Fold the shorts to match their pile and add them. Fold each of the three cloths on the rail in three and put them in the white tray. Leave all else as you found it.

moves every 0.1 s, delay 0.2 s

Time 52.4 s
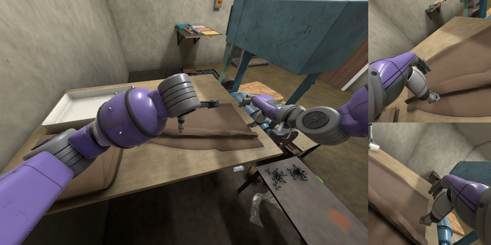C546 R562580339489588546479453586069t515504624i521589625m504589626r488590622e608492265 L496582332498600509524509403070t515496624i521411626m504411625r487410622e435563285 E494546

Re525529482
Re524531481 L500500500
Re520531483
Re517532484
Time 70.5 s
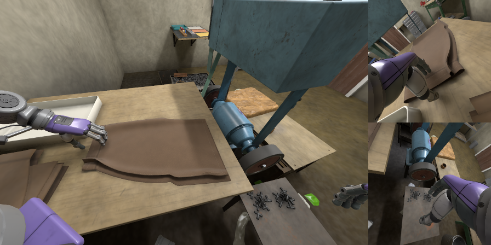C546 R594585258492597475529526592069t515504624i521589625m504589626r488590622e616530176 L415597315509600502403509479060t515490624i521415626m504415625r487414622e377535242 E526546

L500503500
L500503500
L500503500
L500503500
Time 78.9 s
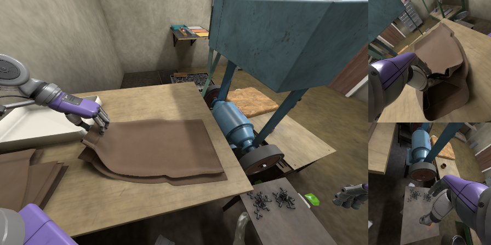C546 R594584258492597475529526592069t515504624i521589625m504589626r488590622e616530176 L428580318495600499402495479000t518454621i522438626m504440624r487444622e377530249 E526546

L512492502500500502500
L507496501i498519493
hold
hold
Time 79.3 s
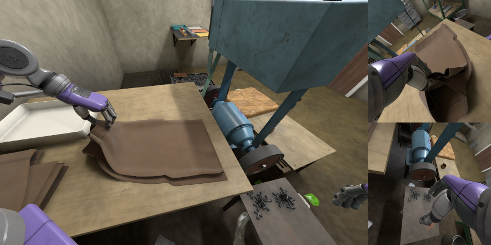C546 R594585258492597475529526592069t515504624i521589625m504589626r488590622e616530176 L434575319491600498403490479000t518453621i521438626m504441624r487444622e378529255 E526546

hold
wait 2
L504494501500500502500
L509488502499500503500
L516483503499500504500
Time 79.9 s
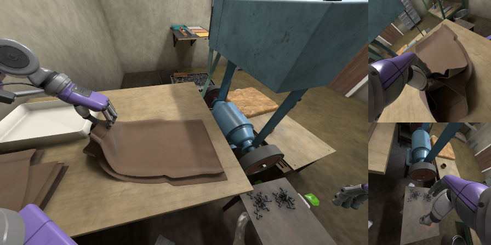C546 R594585258492597475529526592069t515504624i521589625m504589626r488590622e616530176 L434575319491600498403490479000t517453621i521438626m504441624r487444622e378529255 E526546

L521479505499500505500
L525477505499500506500
L526478505498500506500
L527479506498500506500
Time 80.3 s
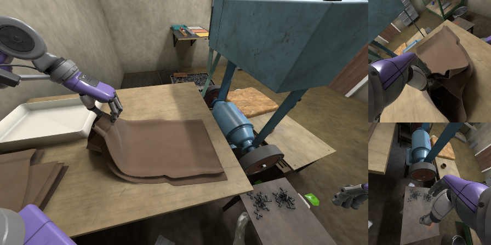C546 R594585258492597475529526592069t515504624i521589625m504589626r488590622e616530176 L441567321484599496404484479000t517453621i521438626m504441624r487444622e379528263 E526546

L527481506499500507500
L529482506499500507500
L531484507498500507500
L532485507498500508500
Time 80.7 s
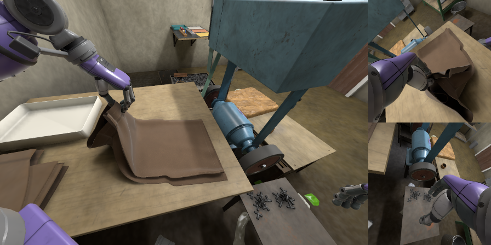C546 R594585258492597475529526592069t515504624i521589625m504589626r488590622e616530176 L453558323474596494406474479000t517453621i521438626m504441624r487444622e385527279 E526546

L534486507499500509500
L534490507499500509500
L534494507498500508500
L533500507498500507500e535493528
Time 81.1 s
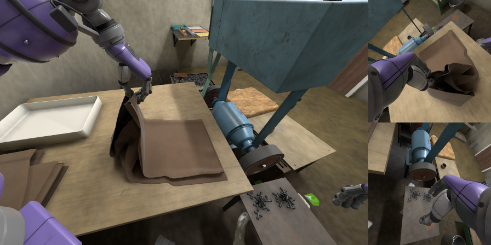C546 R594585258492597475529526592069t515504624i521589625m504589626r488590622e616530176 L466552326463593492410462480000t517453621i520438626m504441624r487444622e398526297 E526546

L532505507499500507500
L531510506499501507500
L529514506499501506500
L523513505499500504500r500501500
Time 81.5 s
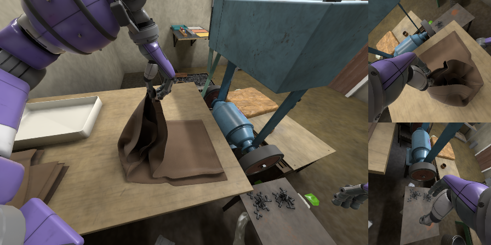C546 R594585258492597475529526592069t515504624i521589625m504589626r488590622e616530176 L479553329453588489414452481000t517453621i520438626m504441624r487444622e413524310 E526546

L517511503500500503500
L509506502
L503502500500500500500
hold
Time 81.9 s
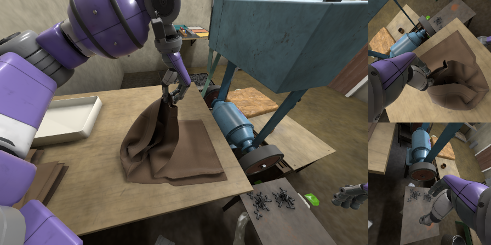C546 R594585258492597475529526592069t515504624i521589625m504589626r488590622e616530176 L488558331447584488418446482000t517453621i520438626m504441624r487445622e425525316 E526546

L499500500
hold
hold
hold
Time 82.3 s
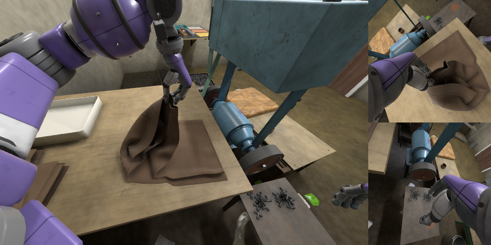C546 R594585258492597475529526592069t515504624i521589625m504589626r488590622e616530176 L488558331448584488418446482000t517453621i520438626m504441624r487445622e425525316 E526546

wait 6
L495495499500500499500
L488490499501500497500
L479486498501500495500
L473484497501500494500
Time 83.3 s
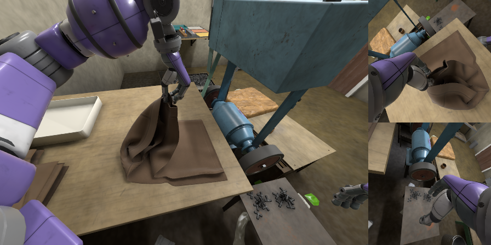C546 R594585258492597475529526592069t515504624i521589625m504589626r488590622e616530176 L487557331449585488417447482000t517453621i520438626m504441624r487445622e424525316 E526546

L471485496501500493500t501480490
L469487496502500493500
L468492495502500493500m501507497
L466496495501500492500t501480489
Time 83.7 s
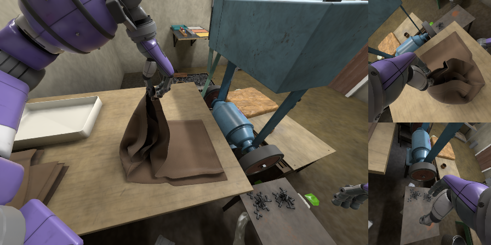C546 R594585258492597475529526592069t515504624i521589625m504589626r488590622e616530176 L476551330457590490412456481000t517453621i520438626m504441624r487445622e413525310 E526546

L466500495501500491500
L465503495502500490500
L464506495502500490500
L464508495502500490500
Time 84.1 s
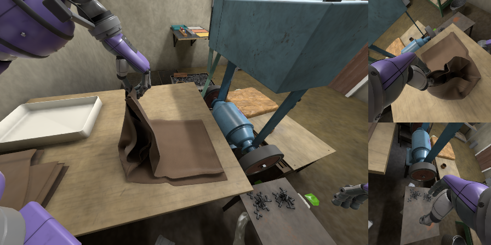C546 R594585258492597475529526592069t515504624i521589625m504589626r488590622e616530176 L462550328469595493407468480000t518453621i520438626m505441624r487445622e398526297 E526546

L467509495502500490500e474503456
L468511494502500490500e478506457
L470513494502500490500
L471515494502500490500
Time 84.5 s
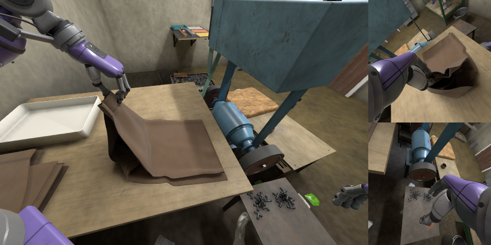C546 R594585258492597475529526592069t515504624i521589625m504589626r488590622e616530176 L448553325484599496404483479000t518453621i520438626m505441624r487445622e385526278 E526546

L472519494502499490500
L474522494502500490500
L476524494502500490500
L478525495502500491500
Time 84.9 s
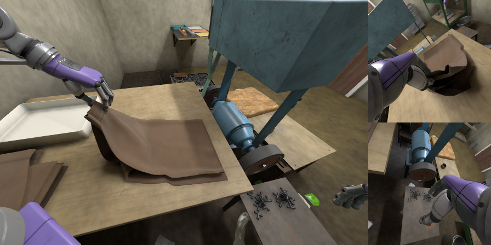C546 R594584258492597475529526592069t515504624i521589625m504589626r488590622e616530176 L436560323499600500402499478000t518452621i520438626m505441624r487445622e379528260 E526546

L483521496501500493500
L488516497501500495500
L494508498
hold
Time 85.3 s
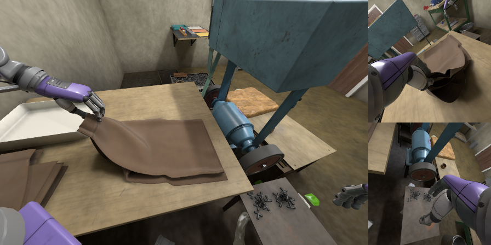C546 R594584258492597475529526592069t515504624i521589625m504589626r488590622e616530176 L428570321511599502403511479000t518452621i521438626m505441624r487445622e377530249 E526546

L500500500500500500500
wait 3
L505494501499500502500
L511488502499500505500
L519482503498500508500
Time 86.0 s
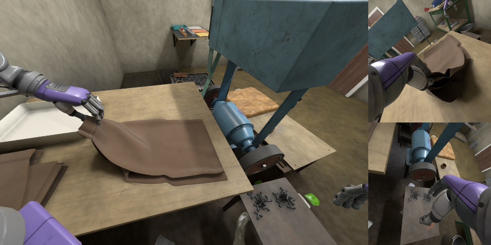C546 R594584258492597475529526592069t515504624i521589625m504589626r488590622e616530176 L427571320512599503403513479000t518452621i521438626m505441624r487445622e377531247 E526546

L524478504498500510500
L529476506498500511500e505498534
L530478506498500511500
L532480506498500512500
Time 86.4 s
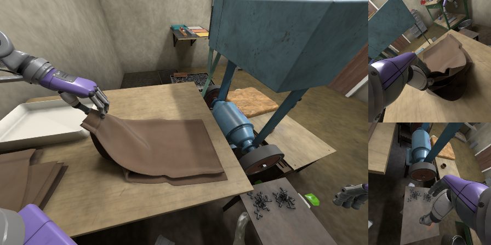C546 R594584258492597475529526592069t515504624i521589625m504589626r488590622e616530176 L434564321502600500402502479000t518452621i521438626m505441624r487445622e378528254 E526546

L532484506497500512500
L534486507497500511500
L535488507498500509500
L536490507498500509500
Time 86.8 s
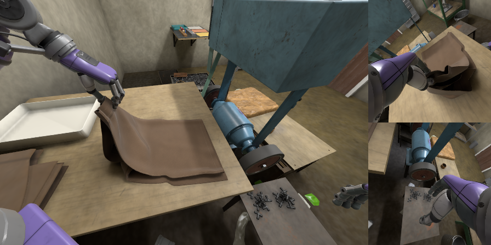C546 R594584258492597475529526592069t515504624i521589625m504589626r488590622e616530176 L447556324484599496404484479000t518452621i520438626m505441624r487445622e383527273 E526546

L538491508498500509500
L537494508499500509500
L536496507499500509500
L535501506499500508500
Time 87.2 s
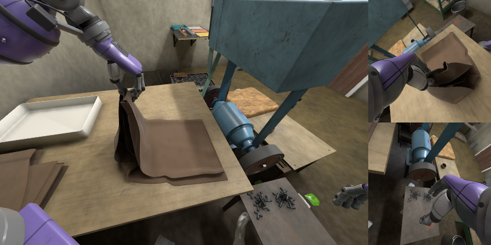C546 R594584258492597475529526592069t515504624i521589625m504589626r488590622e616530176 L462551327471595493407470480000t518452621i520438626m505441624r487445622e395527294 E526546

L533508506499500506500e532496525
L533515507499500506500
L532519507499500506500
L532523506499501505500
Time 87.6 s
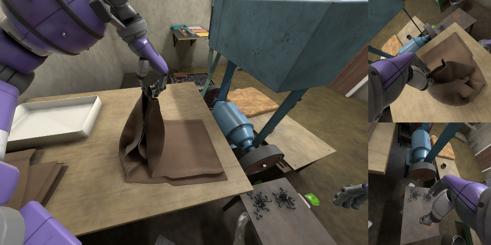C546 R594584258492597475529526592069t515504624i521589625m504589626r488590622e616530176 L476551330460591491411459480000t518452621i520438626m505441624r487445622e410525308 E526546

L530525506499501504500
L530525506499500504500
L529524505499500504500
L527524505500500504500
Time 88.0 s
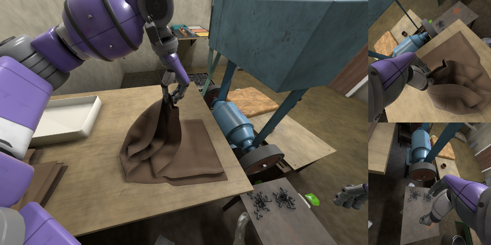C546 R594584258492597475529526592069t515504624i521589625m504589626r488590622e616530176 L489560333452587489415451482000t518452621i520438626m505441624r487445622e424527315 E526546

L527526505500500503500
L526525505500500503500e526506506
L526526504500500503500
L527526505500500503500
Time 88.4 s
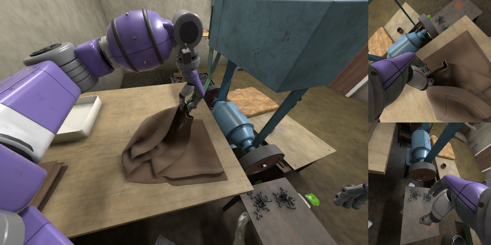C546 R594584258492597475529526592069t515504624i521589625m504589626r488590622e616530176 L501571335447584488418446482000t517452621i520438626m505441624r487445622e436531320 E526546

L527525505499500503500
L528523505500500502500
L528523505500500502500
L528522505500501502500
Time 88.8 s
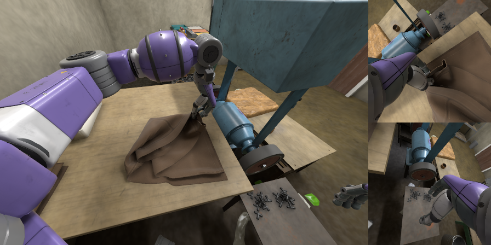C546 R594584258492597475529526592069t515504624i521589625m504589626r488590622e616530176 L512582337443581487421441483000t517452621i520438626m505441624r487445622e449534322 E526546

L526519504500501502500
L522516503500500502500
L515511502
L508506502
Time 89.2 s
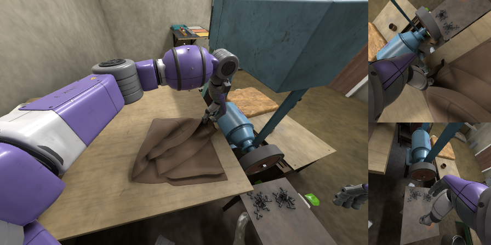C546 R594584258492597475529526592069t515504624i521589625m504589626r488590622e616530176 L524591339440579487423438484000t517452621i520438626m505441624r487445622e464538321 E526546

hold
hold
hold
hold
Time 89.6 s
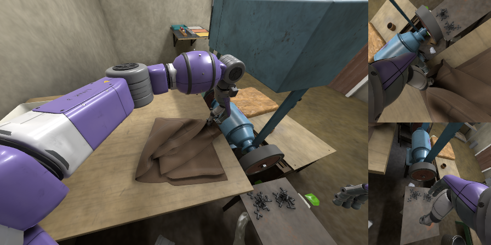C546 R594584258492597475529526592069t515504624i521589625m504589626r488590622e616530176 L528594340439578486424438483000t517452621i521438626m505441624r487445622e469540320 E526546

hold
Lt501485493i500517494m500505498r500498500
Lt499500499i500507497m500499500r500493500
Lt498517503i500497499m499492501r501492499
Lt497522504i500494500m500491501r501492499
Lt498522503i500492501m500492501r500492500
Lt499511501i500496500m500497500
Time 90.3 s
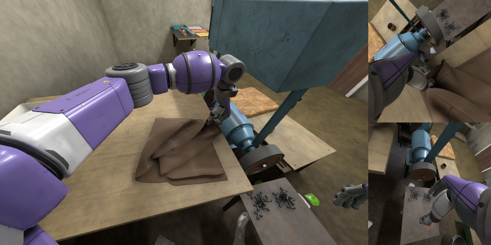C546 R594584258492597475529526592069t515504624i521589625m504589626r488590622e616530176 L528594340439578487423438483003t517457622i521439625m504439625r487439622e469540320 E526546

Lt500503500
Lt500499500
hold
hold
hold
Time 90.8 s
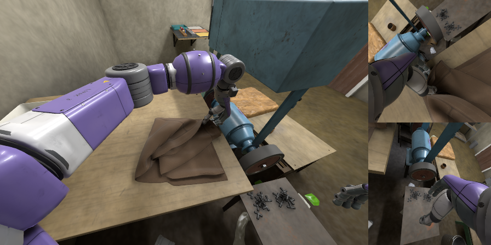C546 R594584258492597475529526592069t515504624i521589625m504589626r488590622e616530176 L528594340439578487423438483028t515475625i521432625m504432625r488431622e469540320 E526546

L501500500
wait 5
L508498501
L516495502500500499500
L522490503501500497500
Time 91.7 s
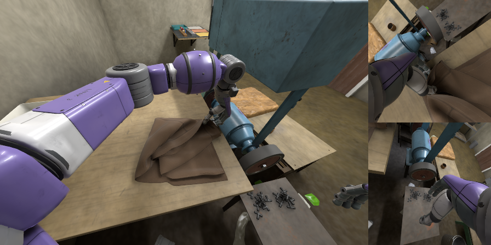C546 R594584258492597475529526592069t515504624i521589625m504589626r488590622e616530176 L528594340439578487423438483028t515475625i521432625m504432625r488431622e469540320 E526546

L522484504501499495500
L517474503502498493500e504485500
L512465503503498490500t500502500i500497500m500497500r500497500
L505463502503497490500t500506500i500494500m500494500r500494500
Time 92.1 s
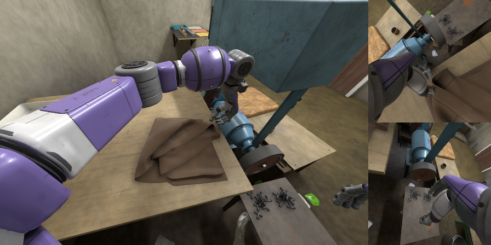C546 R594584258492597475529526592069t515504624i521589625m504589626r488590622e616530176 L536590341442581487421441483028t515475625i521432625m504432625r488431622e476538319 E526546

L498467501502495491500
L490473499502494492500
L482476499503493492500
L474479498503493493500
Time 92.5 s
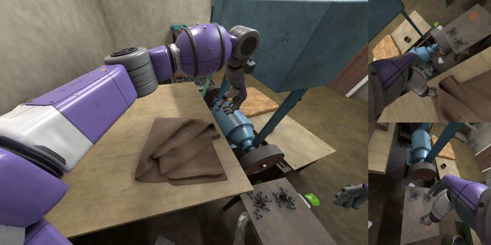C546 R594584258492597475529526592069t515504624i521589625m504589626r488590622e616530176 L539576342455588488415453476038t515480625i521427625m504427625r488426622e471531321 E526546

L467480498503492493500e455494502
L461482497502492494500e451495499
L458482497502493493500e448497495
L455484497502493493500
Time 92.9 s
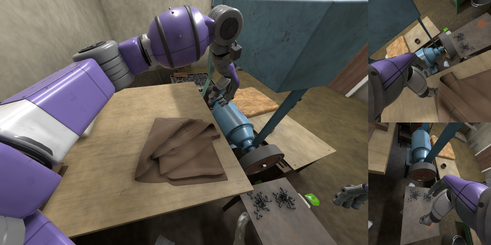C546 R594584258492597475529526592069t515504624i521589625m504589626r488590622e616530176 L529567341466593488413464465040t515481625i521426625m504426625r487425622e454529322 E526546

L454486497502493494500
L456490496502493494500
L457490497503492494500
L459492497503492494500
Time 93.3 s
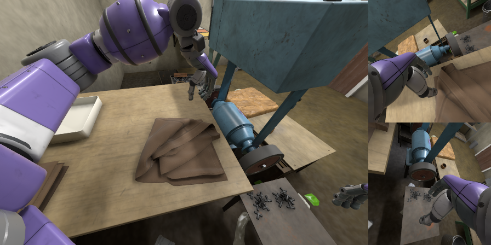C546 R594585258492597475529526592069t515504624i521589625m504589626r488590622e616530176 L511560340477597489415475455040t515481625i521426625m504426625r488425622e432529319 E526546

L462493496503493495500
L464494496503494496500
L463495497503493496500
L463495497503493496500
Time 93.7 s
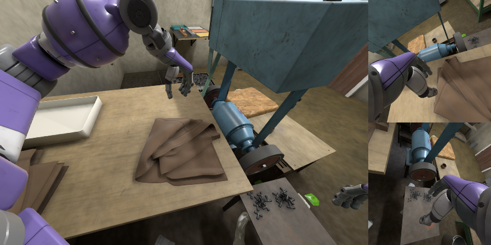C546 R594585258492597475529526592069t515504624i521589625m504589626r488590622e616530176 L494557339487599492418485444040t515481625i521426625m504426625r487425622e413530310 E526546

L463495496504493496500
L464495496504493497500
L462495496504492496500
L462496496503493496500
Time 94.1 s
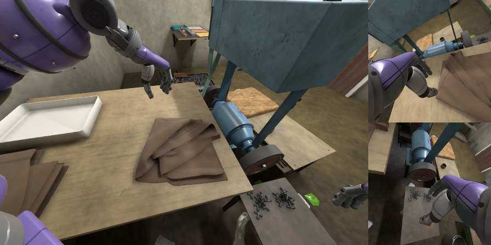C546 R594585258492597475529526592069t515504624i521589625m504589626r488590622e616530176 L479555337494600497424493436040t515481625i521426625m504426625r487425622e398529297 E526546

L462497496503493496500
L462497496504493496500e478498457
L462497496504493496500
L461497495504493496500
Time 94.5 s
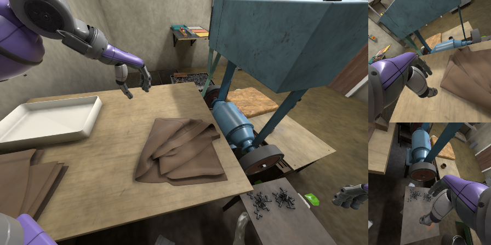C546 R594585258492597475529526592069t515504624i521589625m504589626r488590622e616530176 L463553336500600502431501428040t515481625i521426625m504426625r488425622e385526279 E526546

L461498495504493496500
L463499496503493496500
L464499496503493497500
L471500497503495498500e497505472
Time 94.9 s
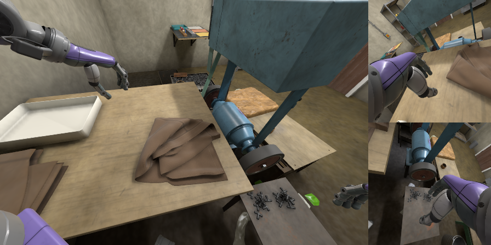C546 R594584258492597475529526592069t515504624i521589625m504589626r488590622e616530176 L447551334505599509439510421040t515481625i521426625m504426625r488425622e379526260 E526546

L479500498502497498500
L489500499501498499500
hold
hold
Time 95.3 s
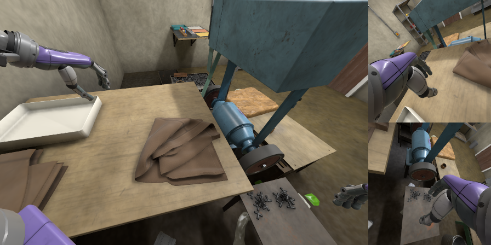C546 R594584258492597475529526592069t515504624i521589625m504589626r488590622e616530176 L435551332509599513446516417040t515481625i521426625m504426625r488425622e377527247 E526546

hold
B498499504
B493497513
B486493527
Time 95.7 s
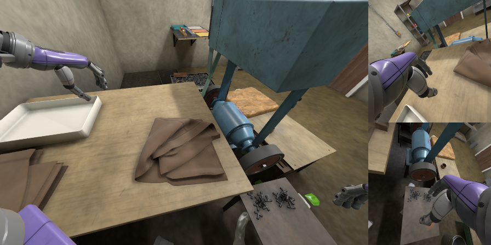C546 R594584258492597475529526592069t515504624i521589625m504589626r488590622e616530176 L434551332509599514447516417040t515481625i521426625m504426625r488425622e377527246 E526546

B479488541
B473484554
B468481563
B465480569
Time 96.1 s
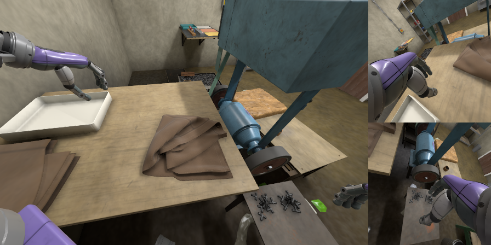C546 R594584258492597475529526592069t515504624i521589625m504589626r488590622e616530176 L434551332509599513447516417040t515481625i521426625m504426625r487425622e377527246 E526546

B462478575
B462478576
B463478575
B466480568
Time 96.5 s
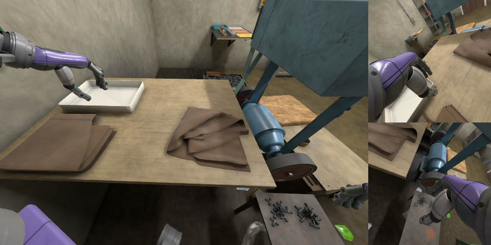C546 R594584258492597475529526592069t515504624i521589625m504589626r488590622e616530176 L434551332509599514447516417040t515481625i521426625m504426625r488425622e377527246 E526546

B469482561
B475485550
B481489538
B488493525
